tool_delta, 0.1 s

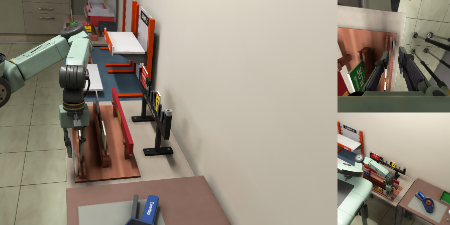R -239 628 930, 0 100 0, -94 0 -35, 24. Base. Camera 1530, 4 45 89, 100 -9 0

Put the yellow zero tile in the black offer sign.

R500500519500500500500 B500500500
